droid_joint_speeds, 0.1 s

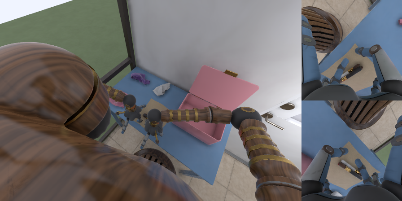R joints -1 66 -114 113 58 -80 32, 299 163 853, 0 0 -100, 0 100 0, 38, tips 0 -29 179, 146 0 157, 0 29 179, -146 0 157. L joints 84 81 -144 137 40 -65 -21, 299 350 839, 0 0 -100, 0 100 0, 37, tips 0 28 179, 144 0 160, 0 -29 178, -144 0 160. Torso joints 459. Base. Head 35 58. Camera 91 44 1685, 43 30 -85, 57 -82 0

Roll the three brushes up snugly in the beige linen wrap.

[-0.01, -0.03, -0.01, -0.06, -0.02, 0.03, -0.03, 0.81, 0.000, 0.000, 0.000, 0.000, 0.000, 0.000, 0.000, 0.000, 0.000, 0.000, 0.000, 0.000, -0.01, -0.02, 0.00, -0.01, -0.01, -0.01, 0.01, 0.81, 0.000, 0.000, 0.000, 0.000, 0.000, 0.000, 0.000, 0.000, 0.000, 0.000, 0.000, 0.000, 0.001, 0.000, 0.000, 0.00, 0.00, 0.00]
